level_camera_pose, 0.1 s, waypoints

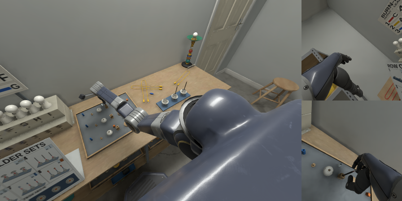R -359 619 533, 0 100 0, -47 0 88, 13, tips 17 27 107, 17 67 108, 6 44 74, -10 40 66, -22 40 59. L -583 324 -127, -75 62 -24, 64 77 -2, 96, tips 15 12 123, 21 -106 124, 4 -106 125, -13 -107 122, -28 -104 102. Base. Head -43 49. Camera 716, 0 76 65, 100 0 0
R410655383500600500453500588013t500500500i500500500m500500500r500500500l500500500 L354581218425562476564577498096t500500500i500500500m500500500r500500500l500500500 B500500500 E500500

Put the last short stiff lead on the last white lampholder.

R410655383499600500453500588008t500504500i500496500l500500499 B500499500 E502500
